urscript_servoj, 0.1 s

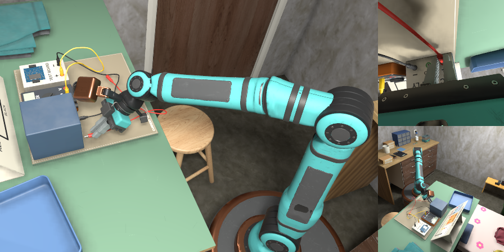R joints 14 0 113 47 44 -75, 749 -53 48, 58 38 -72, -55 84 0, 11. Camera 464 618 986, 0 -64 -77, -98 -17 14
servoj([0.2423, 0.0080, 1.9637, 0.8149, 0.7708, -1.3149])
rq_move(230)

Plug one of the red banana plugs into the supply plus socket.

servoj([0.2395, 0.0120, 1.9599, 0.8143, 0.7686, -1.3125])
rq_move(255)
